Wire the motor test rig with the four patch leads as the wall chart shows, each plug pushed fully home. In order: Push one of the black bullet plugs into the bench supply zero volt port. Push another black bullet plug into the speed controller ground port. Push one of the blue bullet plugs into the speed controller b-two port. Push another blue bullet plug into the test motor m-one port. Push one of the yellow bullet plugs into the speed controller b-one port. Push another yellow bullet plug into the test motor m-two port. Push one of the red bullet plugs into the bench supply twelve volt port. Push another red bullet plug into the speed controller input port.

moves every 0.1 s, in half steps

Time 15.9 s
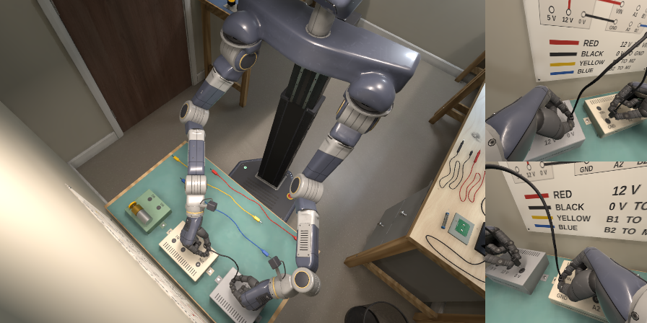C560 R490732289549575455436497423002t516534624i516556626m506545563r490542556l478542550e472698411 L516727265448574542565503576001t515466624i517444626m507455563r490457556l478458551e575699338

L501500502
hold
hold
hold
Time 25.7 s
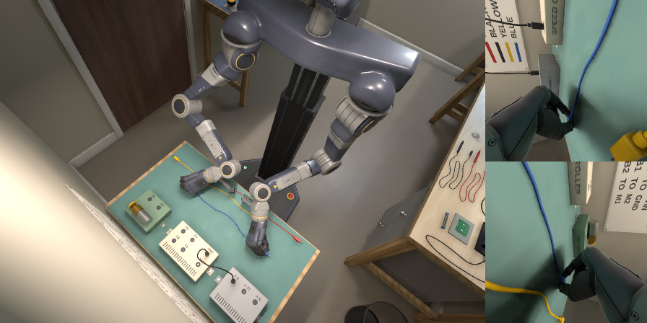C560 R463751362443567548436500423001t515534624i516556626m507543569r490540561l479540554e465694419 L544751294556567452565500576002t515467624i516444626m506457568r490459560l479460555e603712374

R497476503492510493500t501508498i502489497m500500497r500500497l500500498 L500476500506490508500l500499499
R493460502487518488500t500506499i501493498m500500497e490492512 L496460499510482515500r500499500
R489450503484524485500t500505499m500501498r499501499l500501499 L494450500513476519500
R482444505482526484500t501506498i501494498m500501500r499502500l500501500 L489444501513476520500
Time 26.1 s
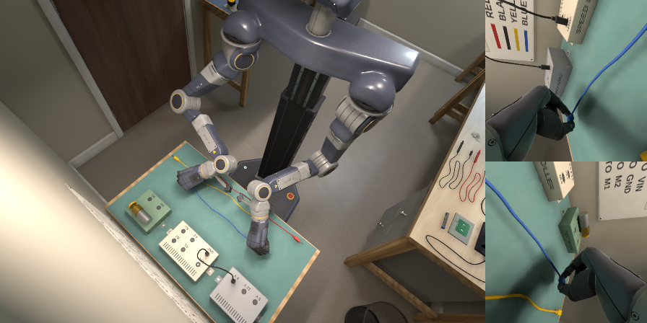C560 R462742363458577547425499434002t515533625i516555626m507544566r490540558l479540553e463693422 L543742294553577465554501584002t515467624i516444626m506456567r490458560l479459554e599712372

R479442506480524484500m500500501l500500501 L483440501512476522500
R473438507479524486500r500501501 L476436503512476524500
R469436506479524486500 L469436506512476524500
R466436501477522485500e490492520 L460436507512478524500
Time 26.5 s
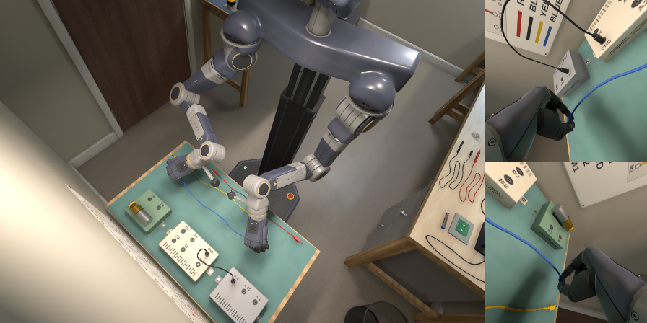C560 R456729363476589540414500449002t515533624i516556626m507544567r490541559l479540554e462692428 L537729295543589481538502593002t515467624i516444626m506456567r490458560l479459554e590711366

R465438498475520486500e489490516 L452436507511478526500
R463446491472520488500 L443446508508480529500e440484478
R464460487472518488500 L434458512507484531500
R468476482470514489500 L427476514507486531500
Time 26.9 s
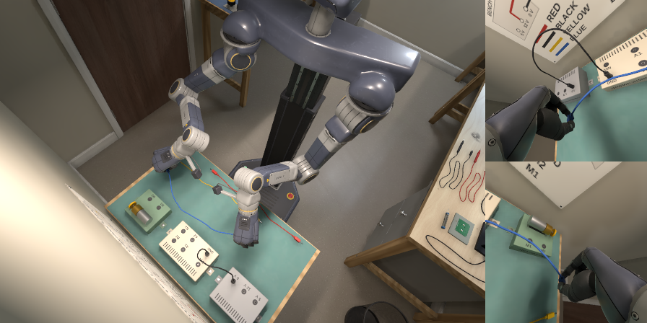C560 R448719360490597522408499462002t515533624i516556626m507544567r490541559l479540554e460691432 L522719298523597492524502597002t515467624i516444626m506456567r490458560l479459554e578708361

R469490476468510489500 L422490517507490533500
R470496475468504489500 L417496519507494533500t500494498m500500501l500500501
R471498473467500490500i501493498m500500501l500500501 L415496521506498535500t500493498i501507498
R472498473465496490500t501508498i501492497 L417498521506504535500t500494498i500506498
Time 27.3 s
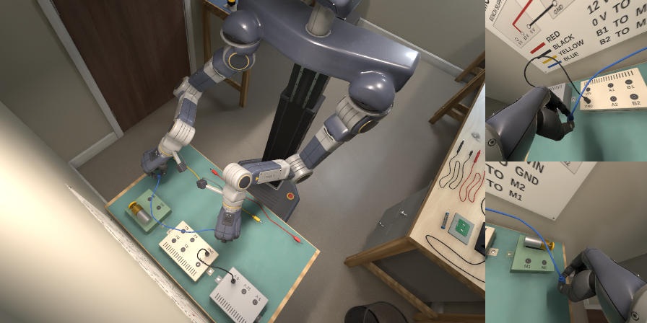C560 R441718353499600498407498464002t515533624i516556626m507544567r490541560l478540554e464694437 L502718302498600498520502598002t515467624i516444626m506456568r490458560l478459555e571705360

R477498472466492488500t501509498i501491497m500500499r500500499l500501499 L420500518506510535500i501507498
R480500469468488489500t501510498i501490497m500501498r500501498e515508525 L425498513507512533500t501493498i501508497m500500499r500500499l500500499
R485500466470484489500t502511497i502489496m500500497l501501498e510504522 L433500509507516533500t501492498i501509497m500500498l500500498
R492500464472482488500i502488496m500500497r500501498l500501498 L442500506507520531500t502490498i502510497m500500497r499499498
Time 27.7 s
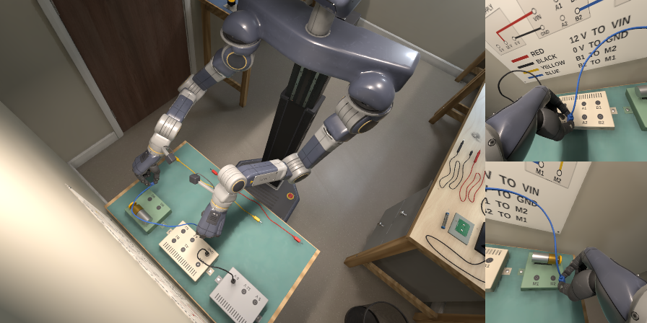C560 R437718345510596475411498455002t515534624i516556626m507544565r490542558l478541553e468696443 L484718305474596505529503596002t515467624i516445626m506456567r490458559l478459553e569705360

R496502463473480486500m500501498r500501498 L451502502508520529500t502489497i502511497m500500497r499499498l500499498
R502506465475478486500m500501498 L458508502511522528500i502511496m500500497r500499498
R507512469475476486500 L466514501511524526500m500499498r500499498l500499498
R508520471477476487500 L475520499512526524500t501490497
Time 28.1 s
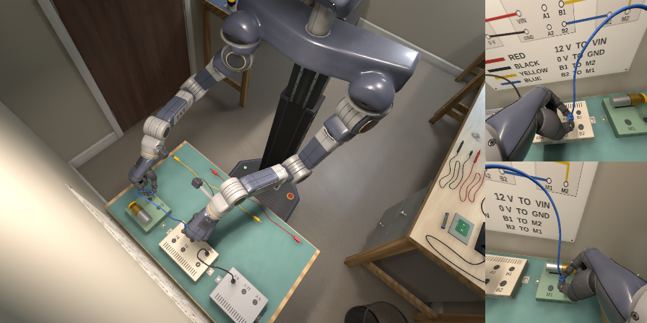C560 R438720337526588461419498441002t516534624i516556626m507545563r490543556l478542551e469697445 L474720306457588519545502589002t515467624i516445626m506455563r490457557l478458551e570705359

R507526475479476486500 L481526501512526524500
R508532481480474484500 L485532500512526524500
R506536487480474484500 L490538499512524522500
R505538491486478485500e491494495 L494538498511520518500
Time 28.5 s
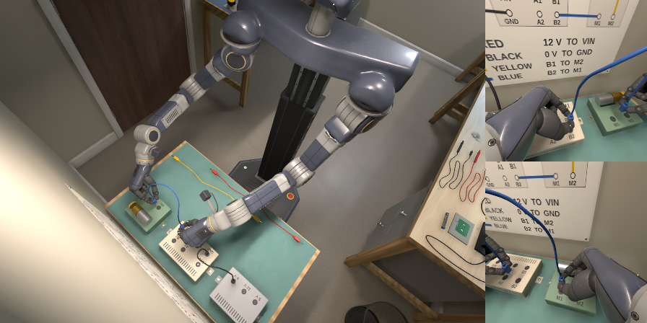C560 R439728333544578455431497427002t516534624i516556626m507545563r490543556l478542551e469696445 L469727307449578536560502580002t515467624i516445626m506455563r490457556l478458551e572705357

R506536493489484488500e493498490 L496536501509516513500
R507526496493492494500 L499526502504508507500
R506514500t501509498i502490497 L504516501t501493498i501508498
R504504501t501508498 L504506501499500502500t501495499i501505499m500501501r500501501l501501501
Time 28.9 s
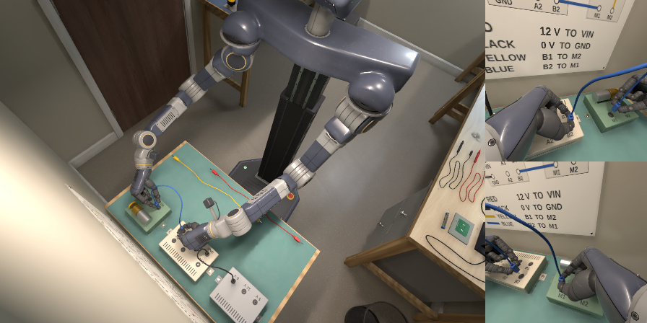C560 R440733332550574455435497424002t516534624i516556626m507545563r490543556l478542551e468697444 L469732307447574541564503576002t515467624i516444626m506455563r490457556l478458551e573705356

Rt500505498i501494498m500499501r500500501 Lm500501503r500501502l501501502
Rm500499503r500499502l501499502 Li501506498r500501503l501501503
Rm500499504r500499503 Lm500500503
Rl501499502
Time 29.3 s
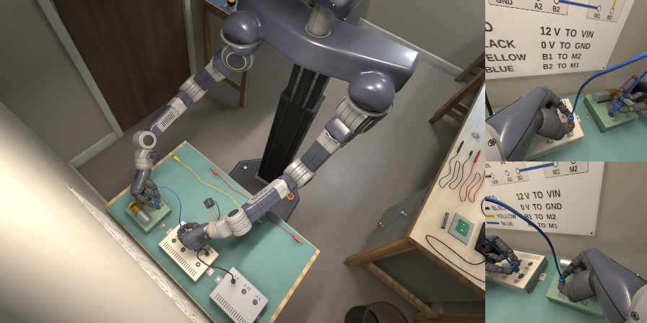C560 R440733332550574455435497424002t515533624i516556626m507544566r490542559l479541553e468697444 L469732307447574541564503576002t515467624i516444626m506456567r490458559l479459554e573705356

hold
L504498501
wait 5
R504498501
hold
hold
R504498501t502506499m500500501r500499501l500500501
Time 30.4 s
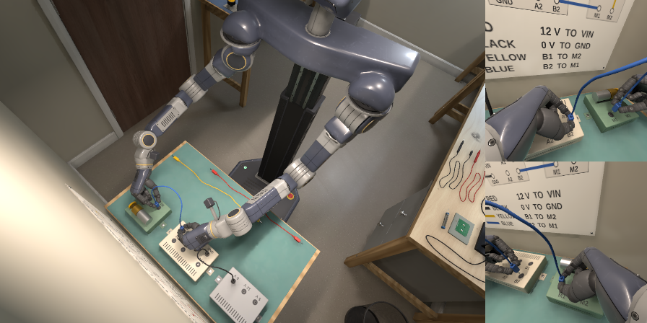C560 R440733332550574455435497424002t515533624i516556626m507544567r490542559l479541554e468697444 L469732307447574541564503576002t515467624i516444626m506456567r490458559l479459554e573706356

hold
L502500501
R504502501 L502506499501500496500
R504504501 L502510499504500495500
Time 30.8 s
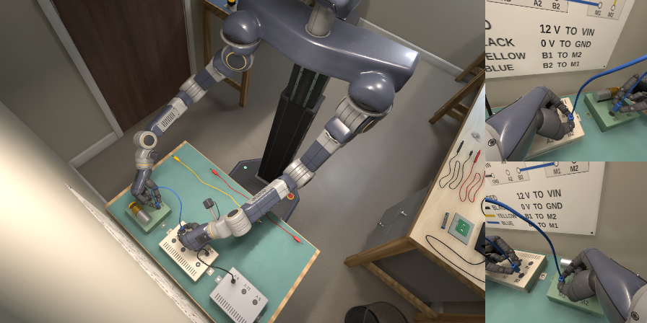C560 R440733332550574455435497424002t516533624i516556626m507544568r490541560l478541555e469697444 L469733307449575542565502576002t515467624i516444626m506456567r490458559l479459554e573705355

R502508501 L502510499
R502510501 L502510499
R504510499 L502512499
R504510501 L504512501
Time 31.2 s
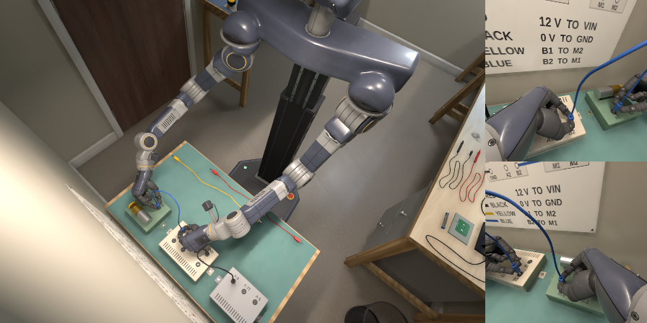C560 R440736332550574455435497424002t516533624i516556626m507544568r490541560l478541555e469698444 L469736307449575542565501576002t516467625i516444626m506456567r490458559l479459554e572705355

R502506501 L504506501
Lt501493498r500501501l500500501
Rt500508498i501493498 Lt501492498i501507498
Rt500509498i501492498m500500499r500501499l500500499 Lt501491497i501508497m500500499r500500499l500500499
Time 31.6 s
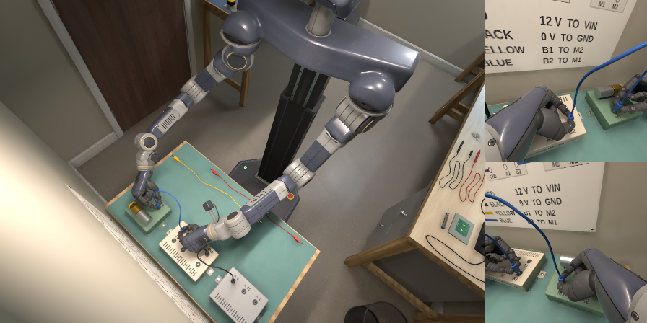C560 R440736332550574455435497424002t516533624i516556626m507544568r490541560l478541555e470698443 L469736307449575542564501576002t516467624i516444626m506456567r490459560l478459555e572705355

Ri501491497m500500498r500501498 Li501509497m500500498r500499498
Rm500500497l500500498 Lm500500497l500499498
R504502501t500512496i502487495 L501504502t501488497i502513496m500500498r500499498
R504506501t501520493i504480492 L501506502t501480493i503520492
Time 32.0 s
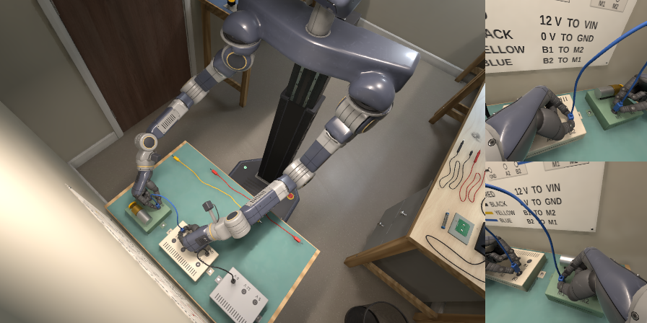C560 R440736332549574455435497424001t516534624i516556626m507544565r490542558l478541553e470698443 L469737307449575542564501577001t516466624i517444626m507455564r490458558l478458552e572705355

R504510501t502527489i505474488m500501499r499501499l500501499 L503510503t502475490i505526488
R504514501m500501499r499501498 L503514503i502527487m500500499r500500499l501500499
R504516501i505473488m500501499l500501499 L502516501t502475490i497527486
R504520501m500500499 L502520501t505476490i503527487
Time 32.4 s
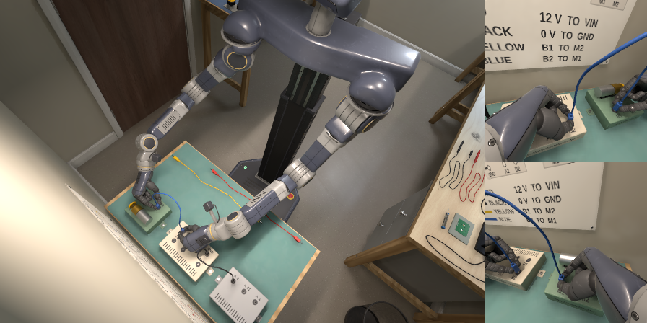C560 R440738332549574454435497424000t517535624i516556626m507545564r490543557l478542552e470698443 L469738307448574542564501576000t515465624i517445626m507455564r490458557l479458552e572705355

R504522501t501525489r500500499 L504524501r500499499l500500499
R506526500 L503528503
R506524500 L503530503
hold
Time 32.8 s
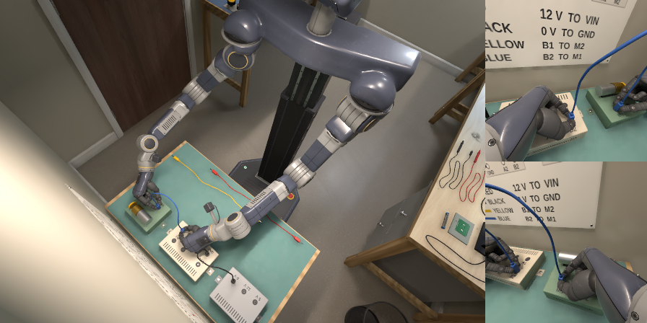C560 R440739332549574454435496424000t517536624i517556627m507545563r490543556l478542551e471699442 L469740307448574542564502577000t518466624i516445626m507455564r490457556l478458551e572705355

Rt501524490i505471486m500500499l501500499 Lt500474490i505525488m500499499
hold
hold
hold
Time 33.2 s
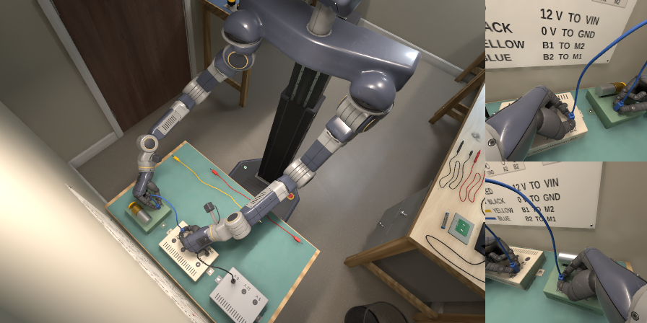C560 R440739332549574454435496424000t518536624i516556627m507545562r490543556l478542551e471699442 L469740307447574542564502577001t518466624i516446626m507454563r490457556l478458551e572705355

R507510498t500515495i503482493 L503512503t499484495i503516494
R506502500504498501500t500503499i500497499 L503504503t500497499i501503499
R504498501505498504500t500499500i499501500 L503500503498502493500t500501500i499499500
R501492502510498509500t500498500i499502500e485486508 L506492502493502490500t500502500i499498500
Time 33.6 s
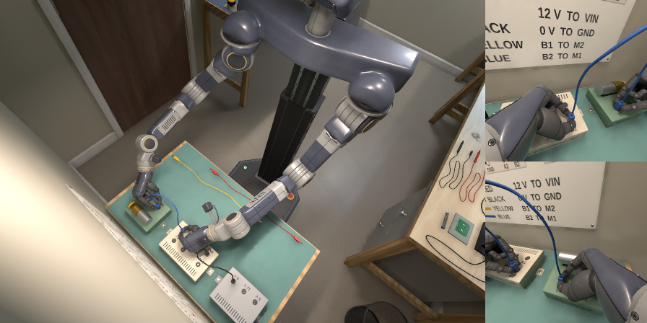C560 R440739332548576456436497424003t518534624i516558627m507545562r490543556l478542551e470699443 L469739307451576542565501576004t519468624i516444626m507454563r490457556l478458551e572705355

R498476508516500517500t500497500i500503500e474476511 L511476497485500481500t500503500i499497500
R494460513520500525500t500494500i500507499m500500502r500499502l500499501e469472514 L516458494480498475500t499506500i499492499m500500502r500501501l500501501
R501450519521498527500t499486500i499515498r500497503l500499503e471472512 L520446502477498472500t498512500i499484499m500502506r500500503
R509446526523498528500t498490500i499512499m500500505r500498506l500499503e477476514 L528446512477500472500t498508500i499487499m500501504r500501505l501502505
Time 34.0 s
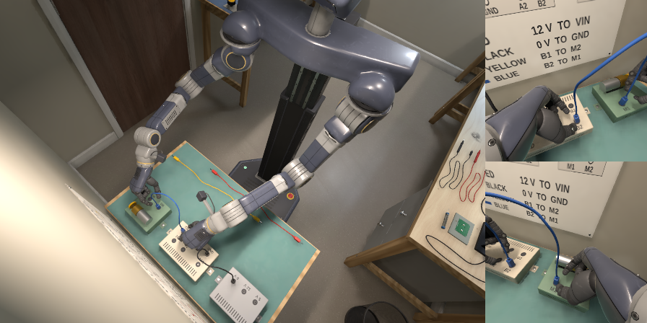C560 R438731336533589469437497423017t517524624i516568625m507545564r490541558l478541552e465693446 L473731306466590528564500577017t517476625i515433625m507456566r490457558l478459552e571704355

R522448538523500528500t498495500m500499508r500500504l501498506e486482519 L543446525477500472500t498504500m500501507r500501503
R531454551523500528500m500498508r500500503l500499504 L560452538477500472500m500501506r500502506
R537466565523500528500m499500505r500500502l500500503 L573466549479500473500m500500505l500500502
R539480574521498527500i500499500m499500503r500500502l500500502 L583480551481500473500r500501504l500500502
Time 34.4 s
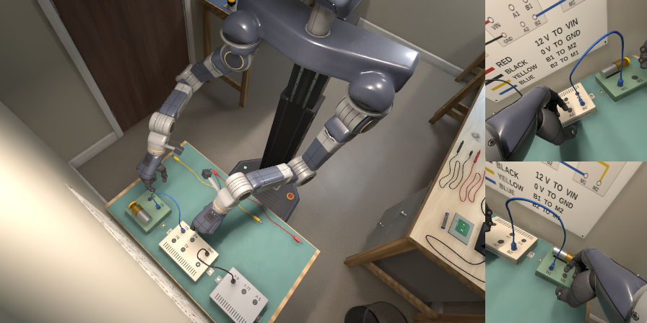C560 R444722349513598485437496422021t516522624i515572626m506544572r490540563l478540557e465691452 L487723314485598512564500577021t516478625i515428625m507457573r490459564l479461556e574706358

R538490578522498525500r500500502e521498544 L590490549481500473500t499500500m500500502
R537498580522498525500r500500502e520494545 L592498548481500473500r500500502l500500502
R535502579522498525500r500500502l501500501e522492546 L593502546481500473500
R535504579522498523500r500500502l501500501 L591504545479500471500l500500502
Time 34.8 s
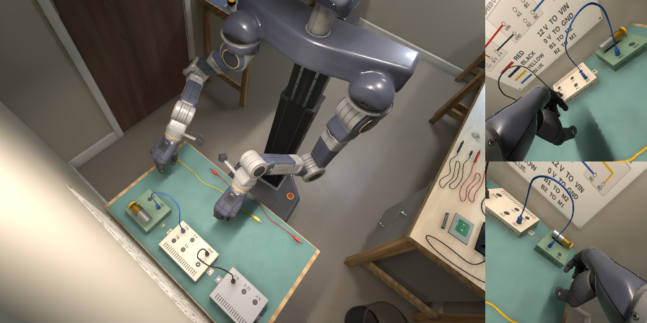C560 R450722367493600500438496422020t516522624i515571626m506543574r490540565l479539559e470691463 L508722323504600496563500578021t515478625i515428625m507457574r490459566l478461559e585710365

R533510579524498524500e516480546 L591508544479500471500
R530518575524500526500e487456544 L590516541479500471500
R522526567524500526500e460442530 L581526530479500471500
R513534556526498526500e450446506 L570534516479500471500
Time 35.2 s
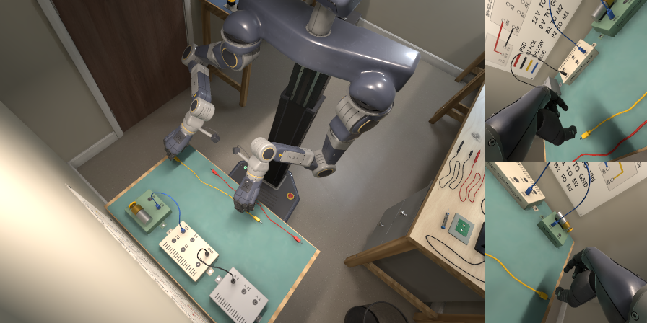C560 R455726383474595517439497421020t516522624i515571626m506543574r490540566l479539559e469682472 L527726330524595480562500578021t515478625i515428625m507457574r490459566l478461560e598712371

R501542540526498526500e453466482 L554544499479500471500
R492548527523500528500e468494468 L539548488477500470500
R489550516523500528500 L527548485477500470500
R493546510523500528500 L520546487477500472500
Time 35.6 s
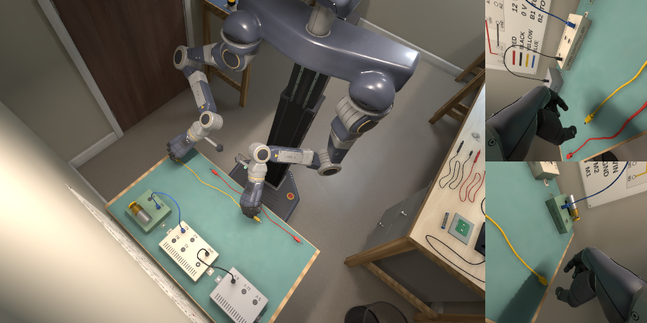C560 R452736389455583532440498420020t516522624i515571626m506543574r490540566l479539559e462680466 L535735327544583465562500579021t515478625i515428625m507457574r490459566l478461560e604712373

R498538508523500528500 L512542493479498473500
R501532502524498526500e512540458 L507534498479498473500
R502522499517498520500e517534470 L502522499483500480500
R504512501511500514500 L502512501491500489500
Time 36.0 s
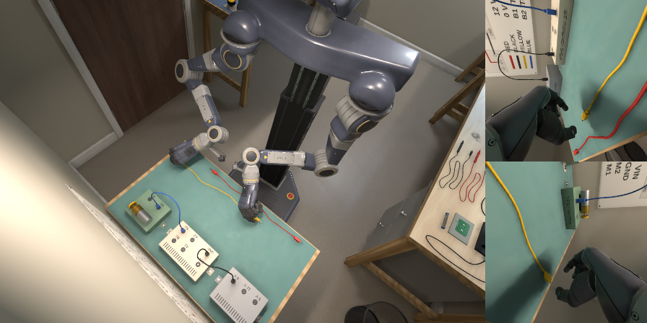C560 R451742390441569543441500420020t516522624i515571626m506543574r490540566l479539559e463687458 L537741326558568455561500579021t515478625i515428625m507457574r490459566l478461560e601712371

R504504501 L501506502495500494500
hold
hold
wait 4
R501500502
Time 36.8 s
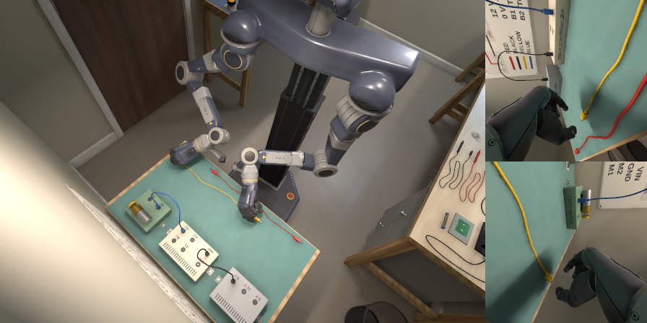C560 R451742390440567544440500420020t516522624i515571626m506543574r490540566l479539559e464688457 L536742326559567454561500579021t515478625i515428625m507457574r490459566l478461560e601712371

hold
hold
hold
R502516501502500501500t500504500i500495500 L504518501t500494500i500504500
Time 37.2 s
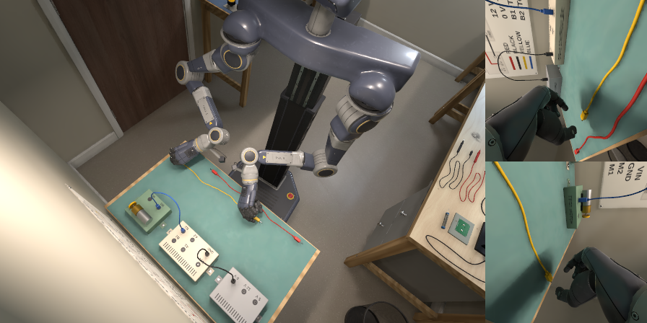C560 R451743390440567544440500420020t516522624i515571626m506543574r490540566l479539559e464688457 L536742326559567454561500579020t515478625i515428625m507457574r490459566l478461560e601712371

R502534501 L503536503502500501500
R502536499i500495500 L503538503i500504500
R502530499t500503500i500494500 L502530501t500495500i500504500
R502520501499500502500t500503500 L502520501t500495500i500504500
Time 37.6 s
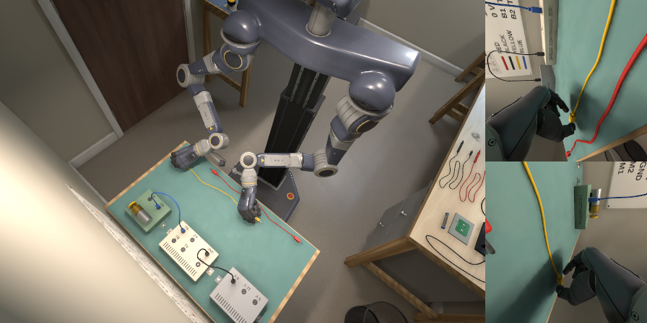C560 R451750390440567545440500420013t516527624i516565626m506543574r490540566l479539559e465690455 L537750326559567455561499579011t515471625i515433625m507457574r490459566l478461560e601712371

R502510501t499503500i500494500 L502512501i500504500
Rt499503500i500494500 Lt500495500i500504500
R502500501t499504500i500494500 Lt500495500i500504500
Rt500504500i501493499 Lt500495500i500504500
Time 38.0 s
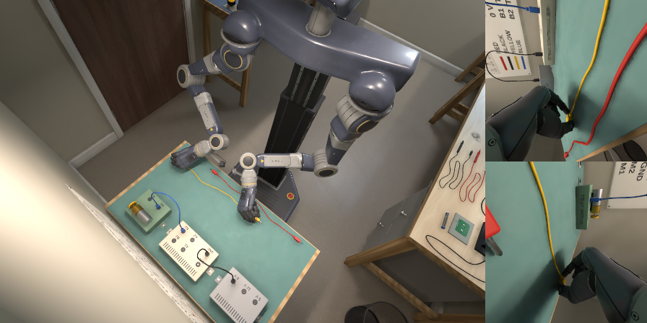C560 R451751389440566544440500420006t515531624i515560626m506543574r490540566l479539559e465690455 L537751326559567455561500579004t515466625i515437625m507457574r490459566l478461560e601712371

Rt500504500i501492499 Lt500494499i500504500
Rt500504500i501492499 Lt501494500i501505500
R503500503t500499500i501494499 Lt501499500i501506500
Rt501504499i501494498r500500499 Lt501497499i501505499r500500499
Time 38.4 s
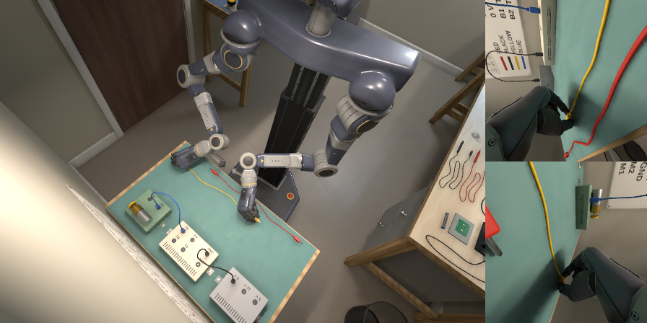C560 R451751390440566544440500420004t515532625i516556627m506543574r490540566l479539559e465690455 L536751326559567455561500579001t515464625i515439626m507457574r490459566l478461560e601712371

Rt501508497i502490496m500500497r500500497l500500498 Lt501492497i501508497m500500497r500500497l501500498
Rt501511497i502489496 Lt501489496i502510496
Rt501511497i502488496m501500497r500500497l501500497 Lm500500497r500500497l501500497
R502498501m501500497r500500497 L504498501500498500500t500492497m500500497r500500497
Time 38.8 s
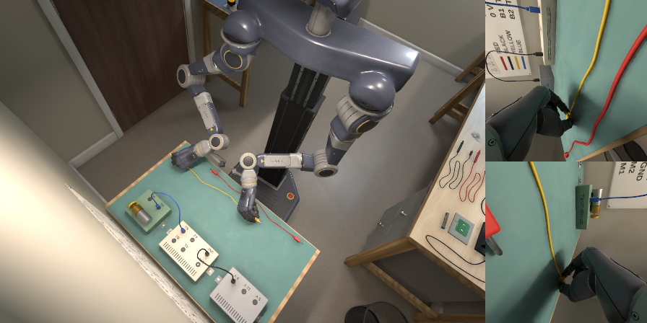C560 R451751390440566544440500420001t515534624i516556626m506544571r490540563l479539557e465690455 L537751326559567455561500579000t515462624i516439626m507457571r491459563l479461557e601712371

R502486501497504495500t501509498m500500497l501501498 L502488501503494503500t500491497m500500497l501500498
R499472502494510492500t501508498i502489496m500500497r500500497l500500498 L500472500506490508500t500492498m500500497r499500497l500500498
R496454501489518488500t501505499i501493498m500500497l500500498 L499454498510484515500t500495499i500506499m500500497l500500498
R494442498484524485500i501495498r500501498l500501498 L497442495513478520500t501495499r500499498l500499498
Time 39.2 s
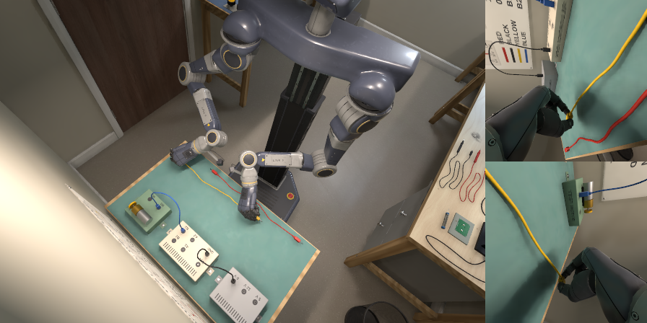C560 R451744390450574545433499426002t515533624i516555626m507544567r490540560l479540554e466690457 L536744326557574465553500585000t514463625i516440626m507456567r490460560l479461555e600712371

R488434497482526484500 L494434492512474522500l500499499
R485430494480526484500m500500501r500501500l500501500 L491430489512474522500r500499500
R480426490480526484500 L483428487512476522500
R477424487479524486500 L476426483510478524500
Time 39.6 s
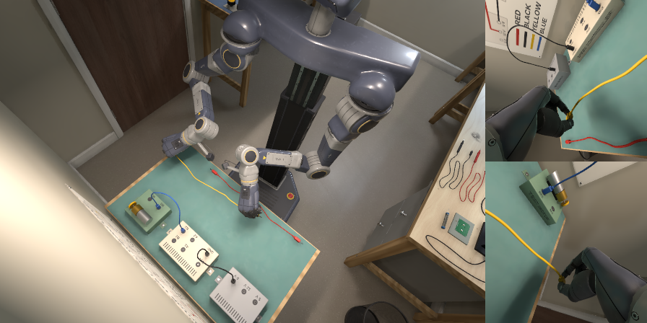C560 R447729388469586541419499441002t515533624i516556626m507544567r490541559l478541554e470692459 L532729324548586482536499593000t515463625i515440626m507456567r490459560l479460554e592711368

R475424480477522487500 L468424480509478526500
R472426473475522486500 L461426478509480528500
R470438468472520488500 L449438475506482529500
R470452462472518488500 L440452470506484529500
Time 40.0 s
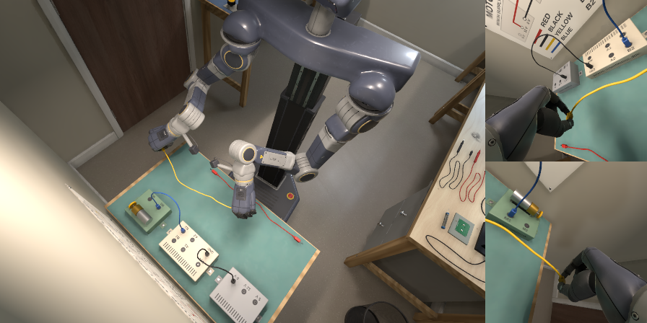C560 R441715381484595527411498455002t515533624i516556626m507544567r490541560l478541554e472697452 L521715319530595493522500598000t515463625i515440626m507456567r490459560l479460554e578708363

R471470456470514487500 L432470470507486531500
R472486452468510489500 L425488470507490533500
R475494451465508490500e501504488 L421496471504496535500t501493498i501506498m500500501l500500501
R477496450466504488500t501507498i501493498 L419498472504500537500t501492498i501507498
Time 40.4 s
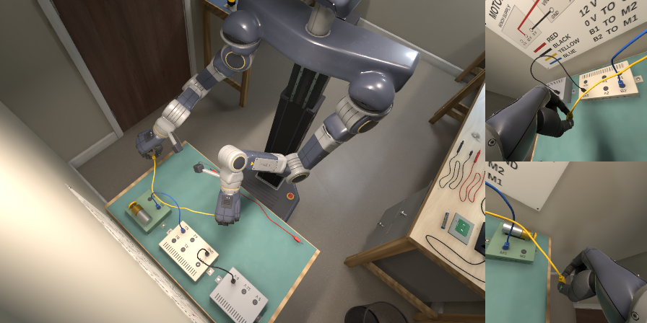C560 R435712369496600504407497462002t515533624i516556626m507544567r490541560l478541554e471698446 L503712313506600499516500599000t515463625i516440626m507457567r490459560l478460554e568704360

R477498450466496488500t501508498i501492498m500500499r500501499 L419498472504504537500t501491497i501508497m500499499r500499499l500500499
R480500448468492489500t501509497i501491497m500501498r500501498l500500499 L421500471504510537500t501490497i501509497r500499498
R481500451468490489500t501510497i502490496m500500497l500501498 L425502470506514535500i502510497m500500497l501499498
R483498451470486489500i502489496m500500497r499501498 L432500470507516533500t502489496i502511496m500500497r500499498l500499498
